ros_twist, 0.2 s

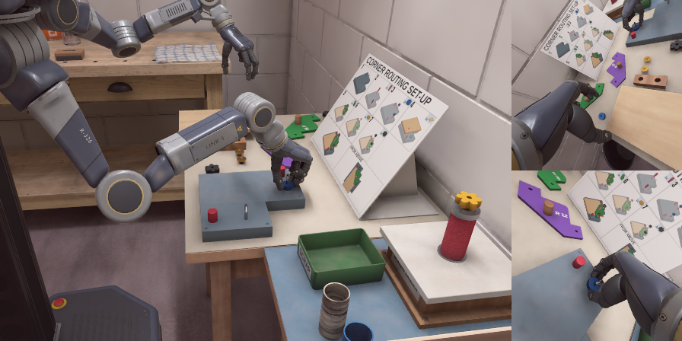R 601 -144 43, -1 -1 -100, 93 36 -1, 24, tips 14 26 124, 24 64 125, 6 65 125, -10 43 56, -22 41 51. L 570 316 177, 0 -1 -100, -68 73 0, 79, tips 16 -1 124, 23 -94 126, 6 -97 125, -10 -40 66, -22 -39 60. Base. Camera 314 -985 572, 21 85 -49, 97 -23 2

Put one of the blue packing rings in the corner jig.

right_twist: {linear: {x: 0.001, y: -0.002, z: 0.017}, angular: {x: 0.01, y: -0.04, z: -0.06}}
right_gripper: {position: 0.029}
right_thumb: {thumb_x: -0.001, thumb_y: -0.015, thumb_z: 0.002}
right_index: {index_x: 0.002, index_y: 0.015, index_z: 0.000}
right_middle: {middle_x: 0.000, middle_y: 0.017, middle_z: 0.001}
right_ring: {ring_x: 0.000, ring_y: 0.000, ring_z: 0.000}
right_little: {little_x: 0.000, little_y: 0.000, little_z: 0.000}
left_twist: {linear: {x: 0.136, y: 0.005, z: -0.141}, angular: {x: 0.00, y: -0.02, z: 0.56}}
left_gripper: {position: 0.060}
left_thumb: {thumb_x: -0.005, thumb_y: -0.043, thumb_z: 0.000}
left_index: {index_x: 0.000, index_y: 0.034, index_z: -0.001}
left_middle: {middle_x: 0.000, middle_y: 0.041, middle_z: 0.000}
left_ring: {ring_x: 0.000, ring_y: 0.000, ring_z: 0.000}
left_little: {little_x: 0.000, little_y: 0.000, little_z: 0.000}
cmd_vel: {linear: {x: 0.000, y: 0.000}, angular: {z: 0.00}}
